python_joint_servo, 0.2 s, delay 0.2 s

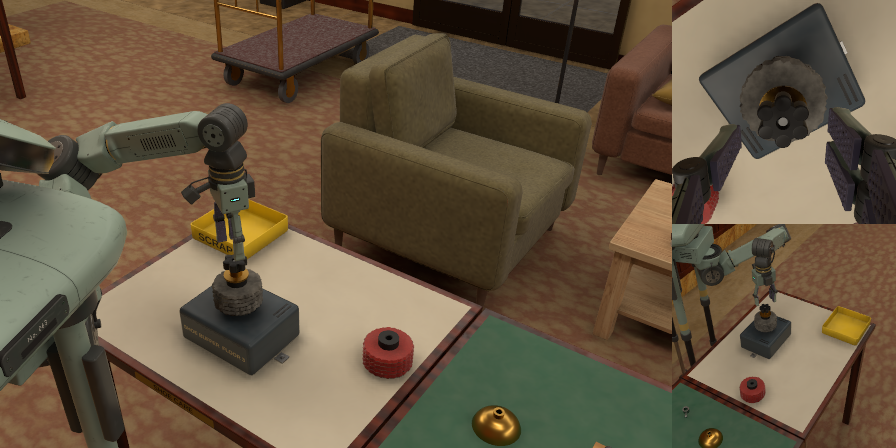R joints -33 108 58 116 58 108 136, 532 -180 246, 0 0 -100, 76 65 0, 62. Torso joints 615. Base. Camera -506 -698 1047, 80 24 -55, 29 -96 1
arm.servo_j([-0.576, 1.888, 1.018, 2.030, 1.015, 1.882, 2.367])
arm.gripper.move(0.062)
torso.move(0.615)
base.move(0.000, 0.000, 0.000)

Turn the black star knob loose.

arm.servo_j([-0.576, 1.881, 1.025, 2.038, 1.020, 1.879, 2.366])
